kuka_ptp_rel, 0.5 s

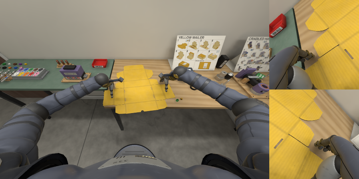R joints 58 46 -69 91 50 -63 38, 602 -235 897, -12 -1 -99, 98 13 -12, 96, tips 15 -12 123, 21 105 124, 4 106 126, -13 106 122, -28 104 102. L joints 51 41 -65 104 34 -81 65, 547 173 896, -12 -2 -99, -98 -13 12, 96, tips 15 12 123, 21 -101 126, 3 -106 126, -13 -107 122, -28 -104 102. Torso joints 749. Base. Head 0 52. Camera 126 0 1453, 61 0 -79, 0 -100 0

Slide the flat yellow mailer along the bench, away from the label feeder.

R: PTP_REL {A1 -1.33, A2 -0.63, A3 -0.32, A4 -1.28, A5 -1.08, A6 1.59, A7 0.05}
L: PTP_REL {A1 -1.19, A2 -0.42, A3 -0.49, A4 -1.26, A5 -1.25, A6 1.56, A7 0.13}
L: SET_middle({middle_x 1.0, middle_y -0.8, middle_z -0.2})
